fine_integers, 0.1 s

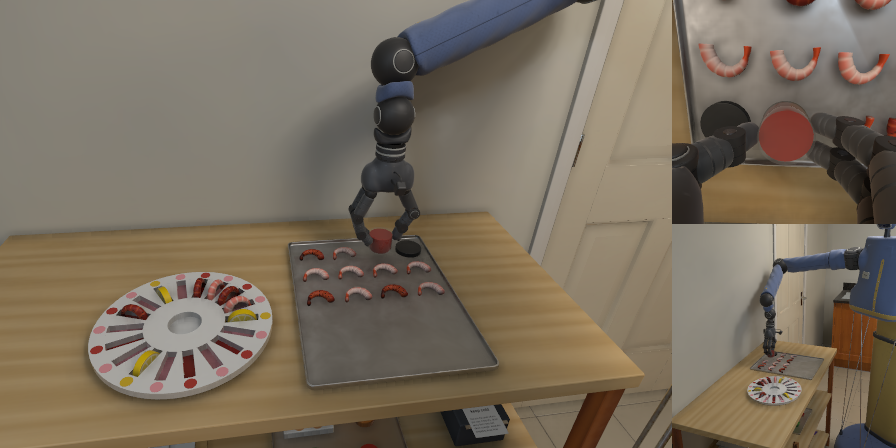R 620 -438 63, 1 1 -100, 81 58 1, 45, tips 0 -34 176, 15 34 178, -15 33 178. Base. Camera 343 381 567, 37 -79 -49, -89 -45 3
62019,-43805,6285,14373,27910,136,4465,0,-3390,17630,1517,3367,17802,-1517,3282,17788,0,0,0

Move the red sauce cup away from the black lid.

58957,-40974,7111,14380,27923,128,2969,0,-2546,17425,1517,2584,17691,-1517,2686,17661,2,-3,1
